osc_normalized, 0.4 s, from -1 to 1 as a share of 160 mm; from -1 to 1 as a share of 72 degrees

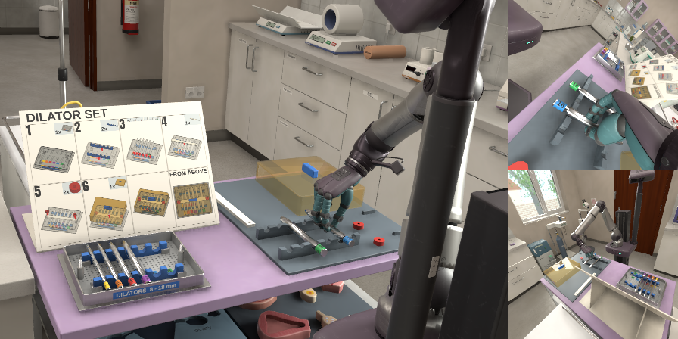R 434 -72 46, 0 7 -100, -1 100 7, 10, tips 15 34 125, 24 59 126, 7 59 126, -9 40 61, -21 40 55. Base. Camera -605 758 679, 80 -47 -36, -48 -87 8

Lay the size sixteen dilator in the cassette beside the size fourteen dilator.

[0.016, 0.366, 0.191, 0.012, -0.001, -0.008, 1.00, 0.000, 0.000, 0.000, 0.001, 0.006, 0.000, 0.000, 0.000, 0.000, -0.005, 0.006, -0.015, -0.003, 0.006, -0.014, 0.000, 0.000, 0.000]
